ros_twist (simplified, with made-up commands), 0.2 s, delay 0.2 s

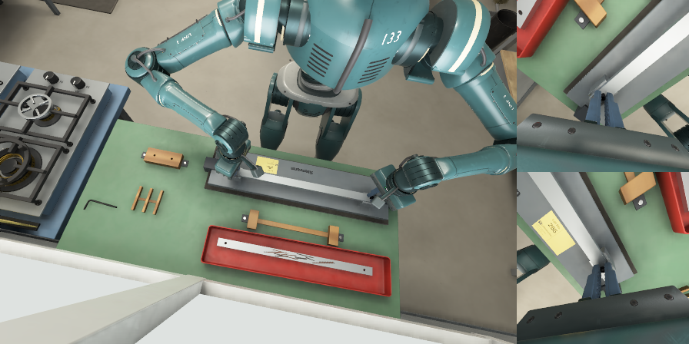R 347 -231 95, -1 0 -100, 95 -31 -1, 9. L 353 199 94, 1 0 -100, -84 -54 -1, 9. Base. Camera 599 -155 770, -36 -1 -93, -17 98 6

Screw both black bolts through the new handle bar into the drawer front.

right_twist: {linear: {x: -0.003, y: -0.004, z: -0.001}, angular: {x: -0.01, y: -0.02, z: -2.22}}
right_gripper: {position: 0.000}
left_twist: {linear: {x: 0.000, y: -0.002, z: 0.000}, angular: {x: 0.01, y: -0.01, z: -2.23}}
left_gripper: {position: 0.000}
cmd_vel: {linear: {x: 0.000, y: 0.000}, angular: {z: 0.00}}
